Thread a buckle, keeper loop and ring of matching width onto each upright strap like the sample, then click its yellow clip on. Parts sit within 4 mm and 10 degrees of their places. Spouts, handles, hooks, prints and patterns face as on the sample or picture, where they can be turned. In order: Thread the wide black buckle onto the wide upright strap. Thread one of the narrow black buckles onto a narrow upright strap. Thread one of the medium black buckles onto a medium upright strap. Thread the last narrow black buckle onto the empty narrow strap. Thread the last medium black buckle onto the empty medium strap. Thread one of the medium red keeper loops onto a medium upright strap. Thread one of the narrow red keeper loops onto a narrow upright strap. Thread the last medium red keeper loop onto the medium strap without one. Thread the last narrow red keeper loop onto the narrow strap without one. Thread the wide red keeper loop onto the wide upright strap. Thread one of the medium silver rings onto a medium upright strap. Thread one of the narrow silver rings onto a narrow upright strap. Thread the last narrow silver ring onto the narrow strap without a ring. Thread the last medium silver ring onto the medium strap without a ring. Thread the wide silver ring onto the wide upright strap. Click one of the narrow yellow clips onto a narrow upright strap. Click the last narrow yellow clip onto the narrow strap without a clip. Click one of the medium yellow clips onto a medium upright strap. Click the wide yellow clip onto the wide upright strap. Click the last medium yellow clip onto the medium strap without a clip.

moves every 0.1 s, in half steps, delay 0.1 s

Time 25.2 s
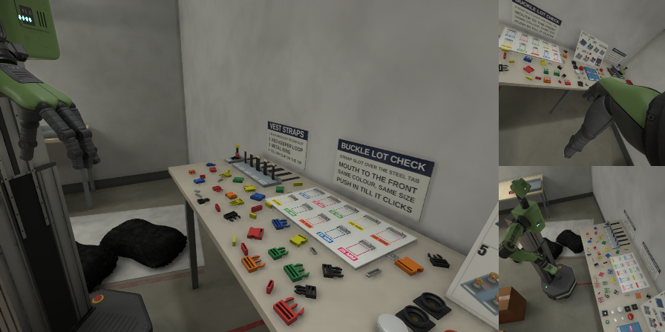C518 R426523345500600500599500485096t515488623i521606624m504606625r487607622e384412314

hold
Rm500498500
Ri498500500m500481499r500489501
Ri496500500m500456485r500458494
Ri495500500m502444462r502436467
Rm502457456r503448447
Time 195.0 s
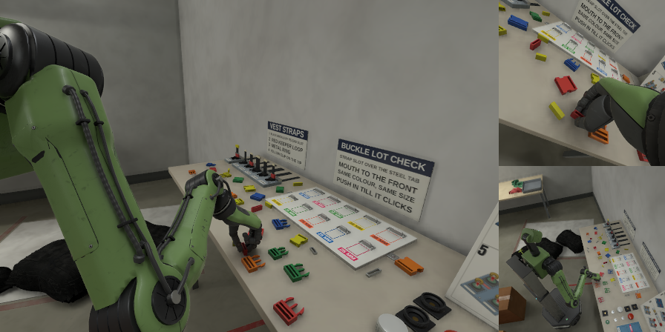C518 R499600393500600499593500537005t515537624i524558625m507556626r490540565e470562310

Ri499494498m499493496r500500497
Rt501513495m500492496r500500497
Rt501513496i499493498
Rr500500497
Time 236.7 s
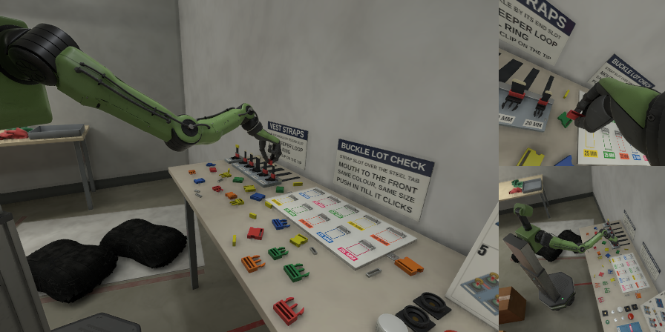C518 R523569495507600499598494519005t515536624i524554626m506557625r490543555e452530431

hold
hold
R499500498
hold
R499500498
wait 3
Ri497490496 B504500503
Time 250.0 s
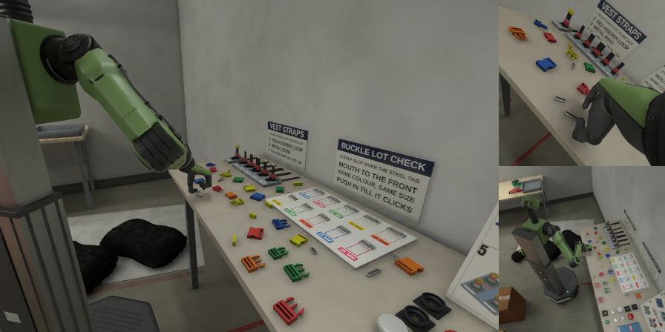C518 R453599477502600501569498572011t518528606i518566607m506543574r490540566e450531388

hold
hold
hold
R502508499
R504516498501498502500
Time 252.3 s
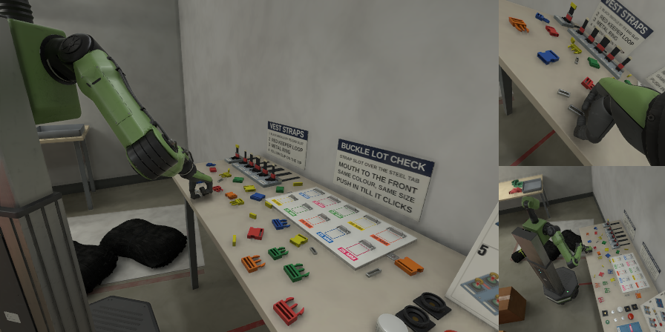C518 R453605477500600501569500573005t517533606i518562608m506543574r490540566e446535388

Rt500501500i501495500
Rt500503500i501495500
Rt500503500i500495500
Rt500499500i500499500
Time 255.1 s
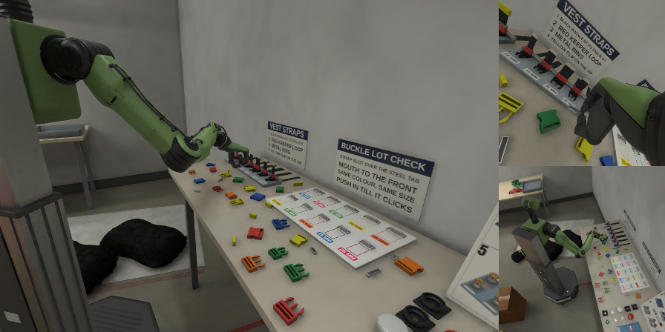C518 R493585517521598503584481552001t518535606i519556608m507545563r490543555e452544425

R466480623497492517500
R471466611498492514500
R480456593499494512500
R492460563498498510500
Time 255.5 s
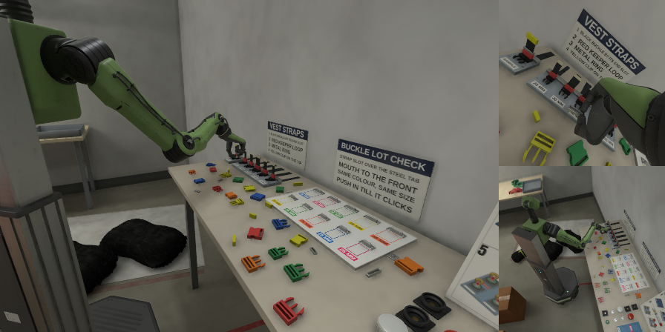C518 R486580542508600501582493556001t518535606i519556608m507545563r490543555e442547454

R498470537
R500482518501502502500
hold
R500500500500500500500
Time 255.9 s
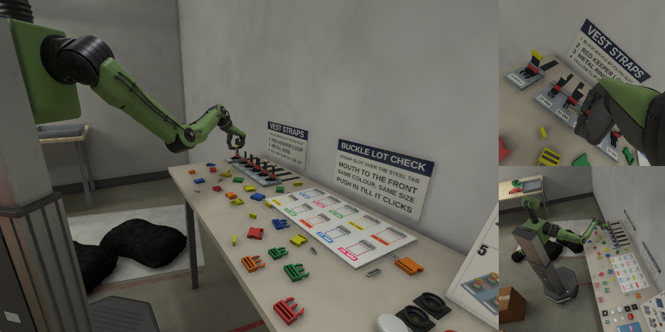C518 R486574549504600500583497556001t518535606i519556608m507545563r490543555e440542466

hold
B501500499
B509500495
B524500488
B539499481
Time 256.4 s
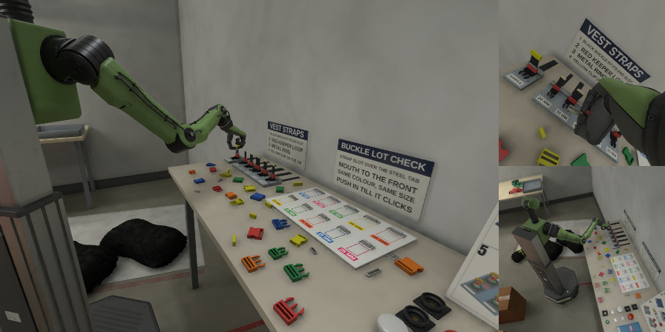C518 R487574549504600500583496556001t518535606i519556608m507545563r490543555e441542467

B548499477
R503506505 B550499477
B545499479
B534500483
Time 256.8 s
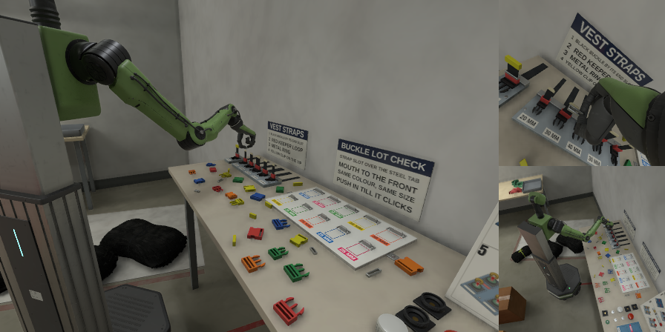C518 R500575559504600499587497550001t518535606i519556608m507545563r490543555e448542479

R497494495 B519500490
hold
hold
hold
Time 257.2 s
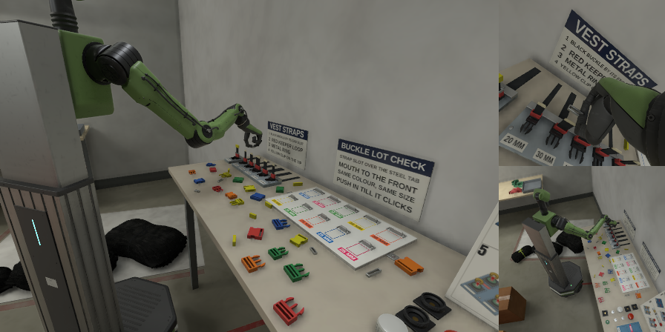C518 R507574564504600499588497547001t518535606i519556608m507545563r490543555e452542486

R500500500
hold
hold
hold
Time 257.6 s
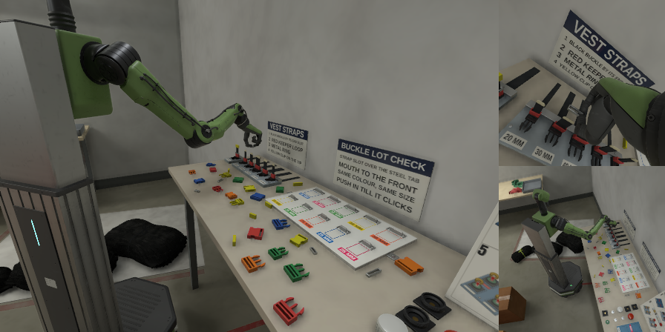C518 R507574562504600499588497547001t518535606i519556608m507545563r490543555e452542485

hold
hold
hold
R501510497
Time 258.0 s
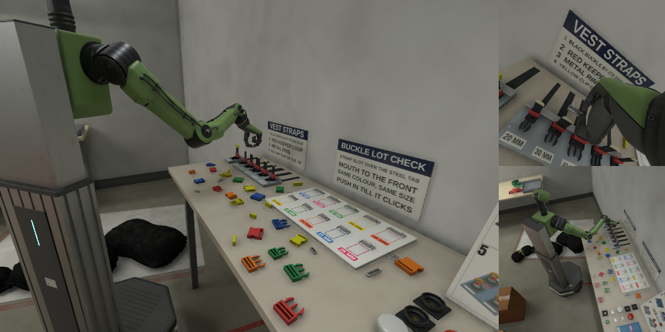C518 R507574562504600499588497547001t518535606i519556608m507545563r490543555e452542485

R499520494501498497500
R498526492501496497500
R499524494
R499514498
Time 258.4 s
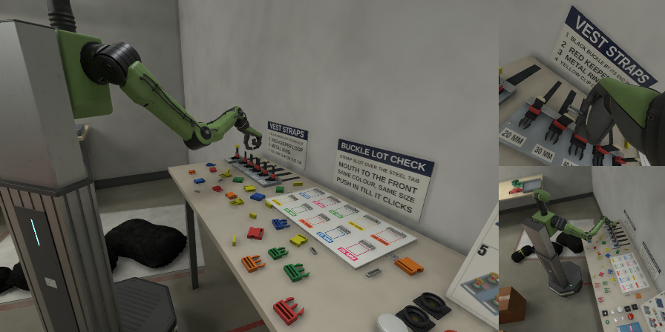C518 R507578561505600500588495548001t518535606i519556608m507545563r490543555e452544483

hold
hold
hold
hold
R501506502500498500500
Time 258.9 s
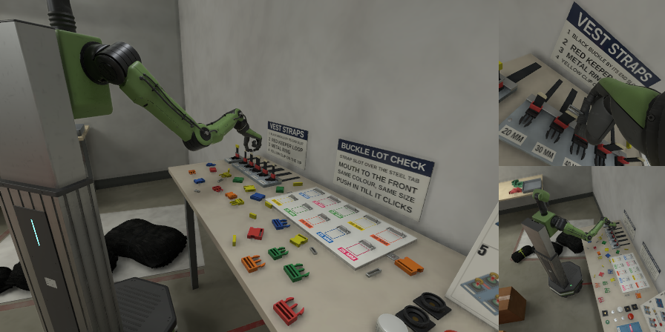C518 R507579561505600500588495548001t518535606i519556608m507545563r490543555e451544482

R499512503
R499514503
R500514500
R500520500501500502500
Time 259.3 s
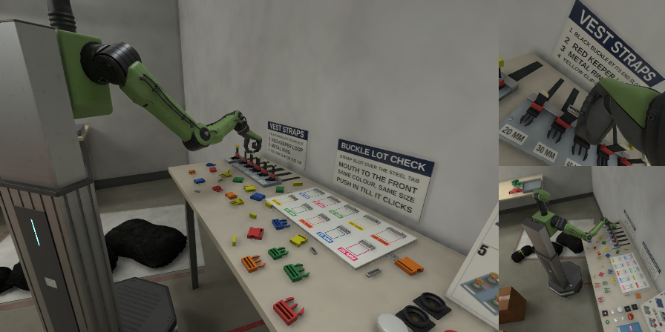C518 R507582561505600500587496549001t518535606i519556608m507545563r490543555e451544483

R500528500
R500536500501500502500
R500542500501500502500
R500536500501500502500
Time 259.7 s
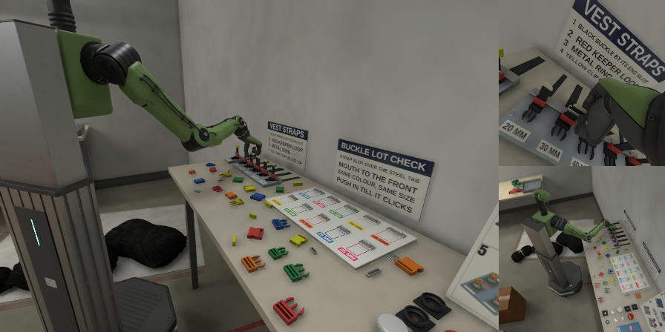C518 R507589561504600500587497549001t518535606i519556608m507545563r490543555e450545483

R500526500501500502500
hold
R500502500
hold
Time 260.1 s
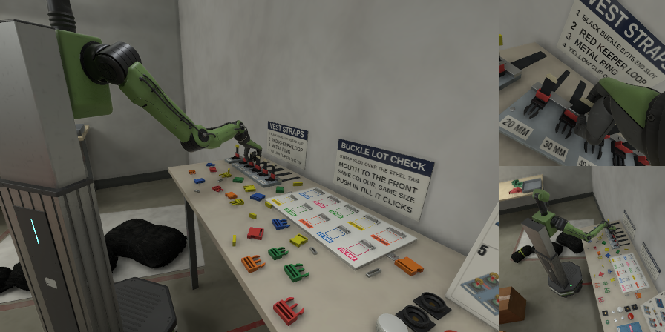C518 R507594561502600501587497549001t518535606i519556608m507545563r490543555e449545483

hold
hold
Rt500504498i501496498
R500498500t501500500i500499500
Rt500498500i500502500
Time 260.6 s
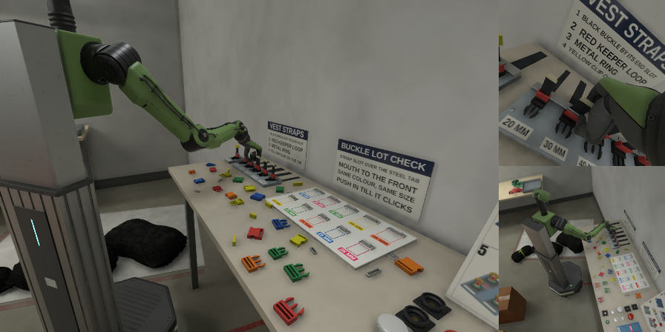C518 R507594561503600501587497549001t518535606i519556608m507545563r490543555e449545483

R500496500t500496501i500503500
R500484500t500495501i500505500
R500466500499500498500t500495500i499508500m500499504r500499503
R499440498498502496500t500498500m500499507r500497506
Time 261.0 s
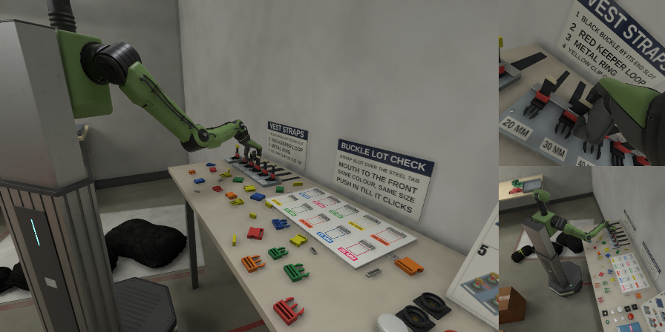C518 R507592562503600501587497549006t518531607i519559608m507545563r490543555e449545483

R500422491497502495500m500499508r500497507
R512440453496504488500m500500506r500498506
R523472412495506482500m500500504r500500505
R521496386496504479500m500500503
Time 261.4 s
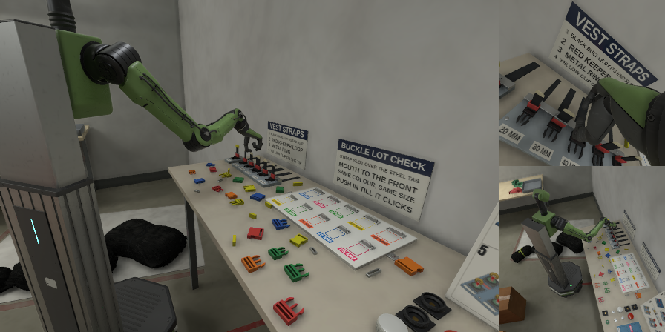C518 R508578557508600499588493548010t518529607i518565608m507543571r490540563e452545479

R509508381497498477500
R487510381497490477500
R464504386494484480500
R436502400495476487500
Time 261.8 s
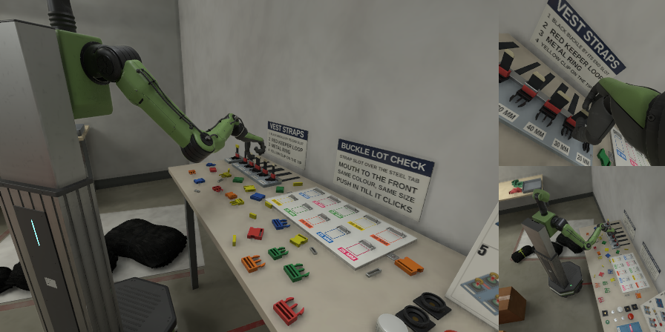C518 R510579531525597498585479549010t518529607i518565608m507543574r490540566e459544448

R416504415495470494500
R401510429492470502500
R393514440492470511500
R391516445492472515500
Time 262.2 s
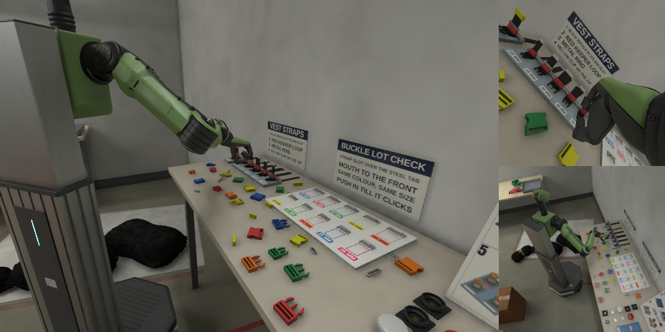C518 R494579512531595500571477566010t518529607i518565608m507543574r490540566e466528422

R390516446491474518500
R389514444491476522500
R392512443490478525500
R404508448489482523500
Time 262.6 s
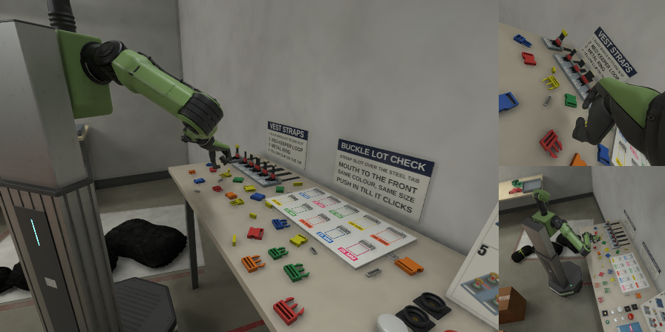C518 R470581501519598499558489581010t518529607i518565608m507543574r490540566e471513414

R419504456490486521500
R442502465493490517500
R465502475495494512500
R484502486496498506500
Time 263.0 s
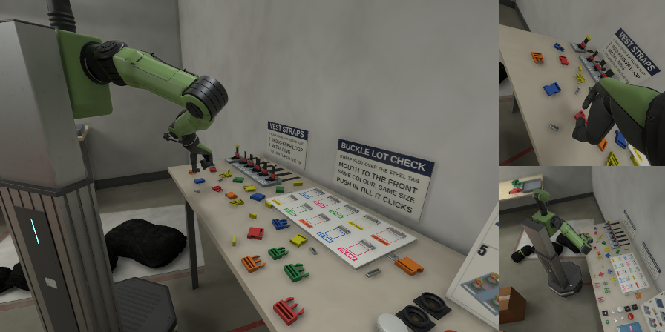C518 R451582491505600494549503587010t518529607i518565608m507543574r490540566e474503414

hold
hold
hold
hold
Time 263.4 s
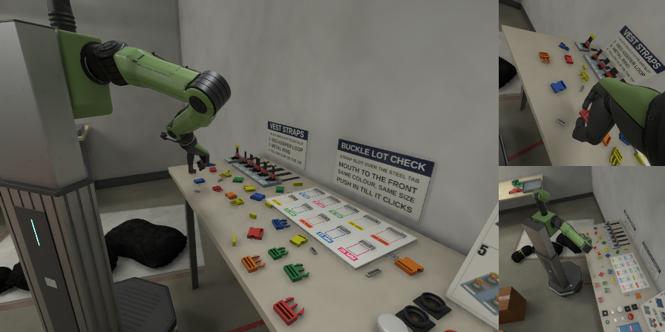C518 R449582489502600493548506588010t518529607i518565608m507543574r490540566e475501415

R500506500t500499500
R500516500503498501500
R498528501505496502500
R497540499505496502500
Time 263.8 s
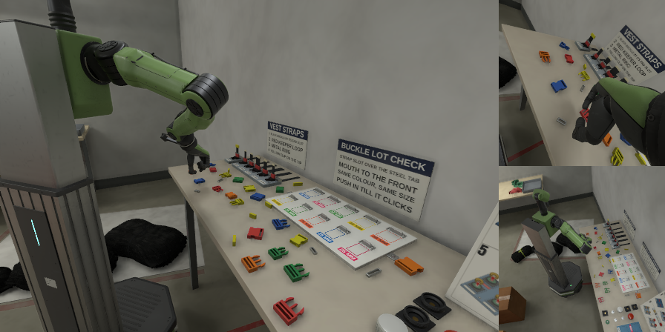C518 R449584489502600493547505588011t518528607i518565608m507543574r490540566e473504412

R497552499508496503500
R498556501508496503500
R498544501
R498530501502500499500
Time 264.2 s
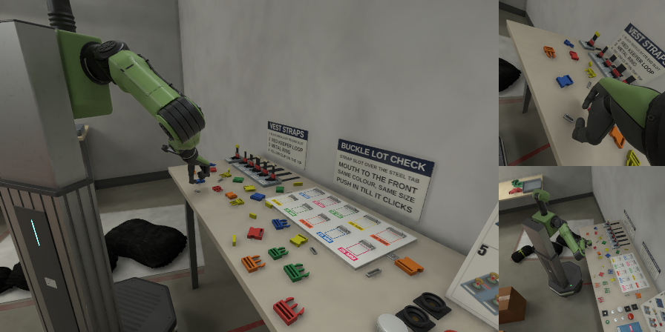C518 R449595489500600498544502590011t518528607i518565608m507543574r490540566e459518401

R499516503502500499500
hold
hold
hold
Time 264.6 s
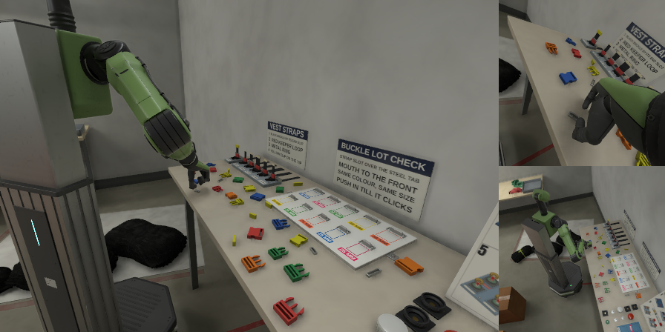C518 R449599489500600500544500590011t518528607i518565608m507543574r490540566e452524399

hold
R499512498
R499526498500502500500
R500528500
R500524500502502499500
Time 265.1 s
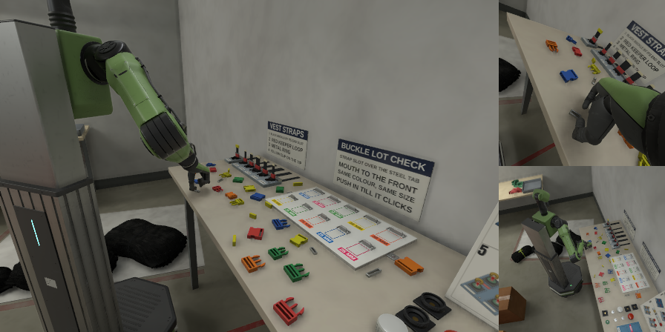C518 R449602489500600500545500589011t518528607i518565608m507543574r490540566e449527398

R498514501
hold
R500500500
hold
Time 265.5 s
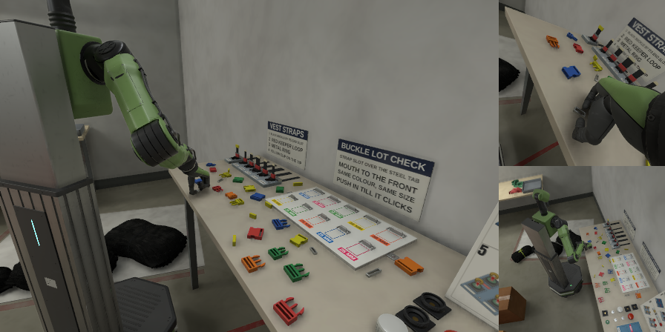C518 R449605489500600500545500589011t518528607i518565608m507543574r490540566e445530398

Rt499504500i500496500
R500500500t500505500i501495500
hold
Rt500503500i500495500
Ri500495500
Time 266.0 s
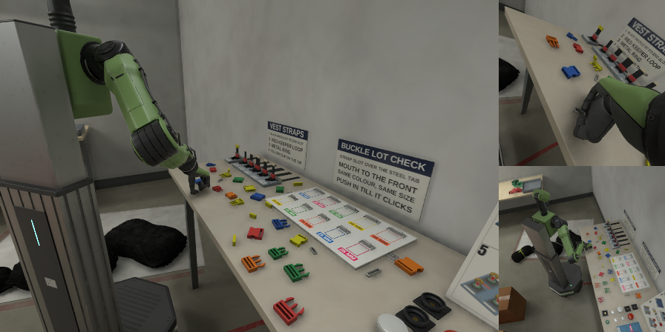C518 R449605489501600500545500589004t518533607i518561608m507543574r490540566e445530398

Rt500502500i500495500
Rt500502500i501495500
Rt500499499i500499499
Rt501502498i501497498m500500499r500500499
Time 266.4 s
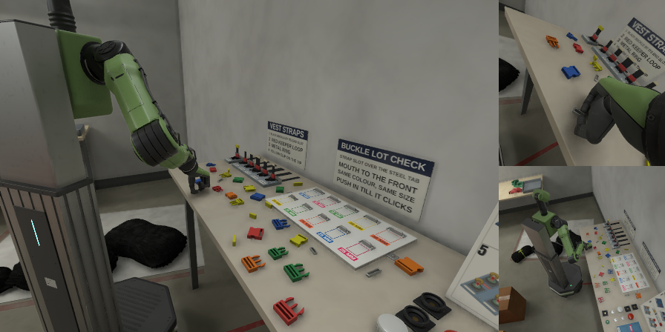C518 R449605489500600500545499589001t517534607i519556609m507543574r490540566e445530398

Rt501505496i501495496m500500497r500500497
Rt501506497
Rt500507497i501493497m500500497r500500497
Rm500500497r500500497
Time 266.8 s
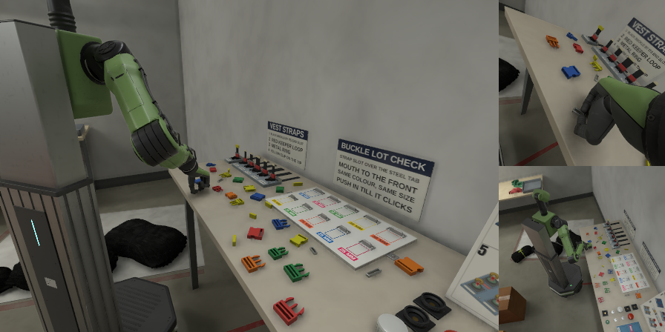C518 R449605489501600500545500589000t518534606i519556608m507543571r490540563e445530398

Rm500500497
Rm500500497r500500497
R500496500
R500482500500500500500m500500497r500501497
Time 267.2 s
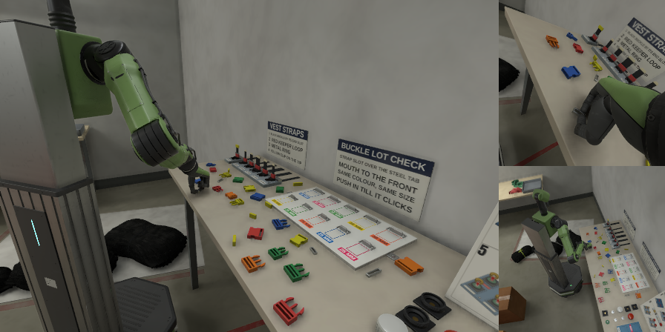C518 R449605489500600500545499589000t518534606i519556608m507543568r490540560e445530398

R504464503498500501500
R520442512496504497500m500500497r500501498
R542428526495510491500
R571434538498516483500m500501498r500501499
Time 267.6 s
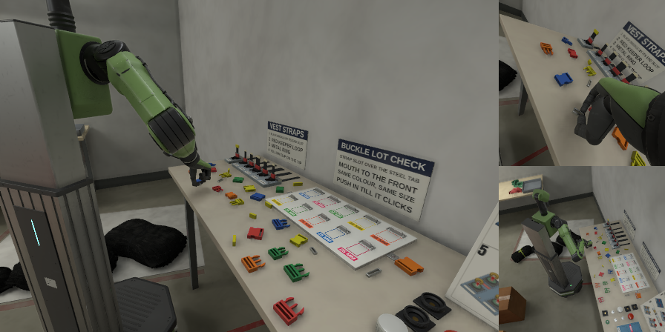C518 R452595491502600499547500588000t518534606i519556608m507543565r490541557e455523400

R596448548502520477500
R607460551505524475500
R611466551508526476500
R614472552509530478500
